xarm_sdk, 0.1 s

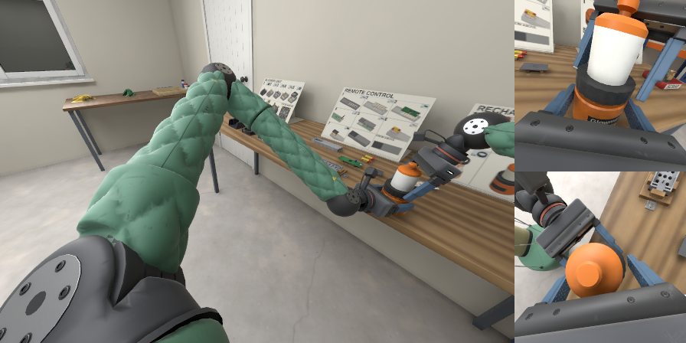R 755 32 83, -21 40 -89, 89 46 0, 94. L 750 36 42, 84 -52 -16, -53 -85 0, 83. Base. Camera 129 62 426, 62 57 -54, 67 -74 -1
right.set_servo_cartesian([754.9, 31.5, 83.1, 180.0, -26.9, 117.2])
right.set_gripper_position(725)
left.set_servo_cartesian([750.3, 36.4, 42.2, 179.6, -80.5, -31.3])
left.set_gripper_position(643)
base.move(0.0, 0.0, 0.0)

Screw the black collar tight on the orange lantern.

right.set_servo_cartesian([754.8, 31.8, 82.8, 179.9, -26.9, 117.4])
right.set_gripper_position(416)
left.set_servo_cartesian([750.3, 35.6, 42.0, 178.6, -80.3, -30.4])
left.set_gripper_position(567)
base.move(0.1, 0.1, 0.0)
